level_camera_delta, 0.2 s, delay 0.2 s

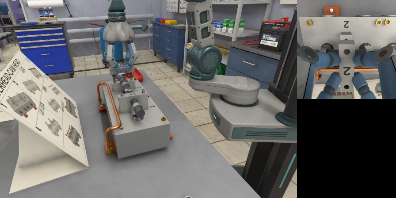R -107 215 680, 0 100 0, -46 0 -89, 31, tips 0 -24 156, 26 0 157, 0 25 156, -25 0 156. Base. Camera 413, -1 47 88, 100 3 0

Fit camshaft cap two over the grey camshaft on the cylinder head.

R501506501500500500485t500530482i454499465m502456467r543499468 B500500500
